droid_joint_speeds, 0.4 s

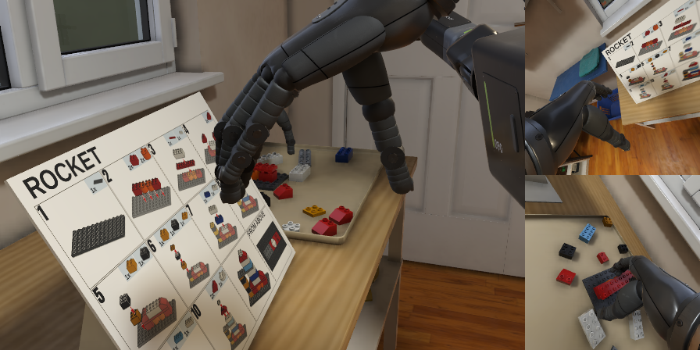R joints -24 110 30 112 94 -42 19, 504 -333 75, -8 4 -100, 95 32 -7, 81, tips 15 -1 124, 24 94 125, 6 94 125, -10 40 66, -21 39 60. L joints 122 89 -64 115 93 -97 26, 399 422 279, 0 0 -100, -100 0 0, 96, tips 15 12 123, 21 -106 124, 4 -106 125, -13 -107 122, -28 -104 102. Torso joints 139. Base. Camera 401 788 406, 10 -94 -32, -99 -10 -3

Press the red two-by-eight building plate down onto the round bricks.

[0.12, 0.26, -0.11, 0.44, -0.74, -0.54, 1.95, 0.15, 0.000, 0.000, 0.000, 0.000, 0.002, 0.000, 0.000, 0.000, 0.000, 0.000, 0.000, 0.000, 0.000, 0.000, 0.000, 0.00, 0.00, 0.00, 0.00, 0.00, 0.00, 0.00, 0.00, 0.000, 0.000, 0.000, 0.000, 0.000, 0.000, 0.000, 0.000, 0.000, 0.000, 0.000, 0.000, 0.000, 0.000, 0.000, 0.000, 0.000, 0.000, 0.000]
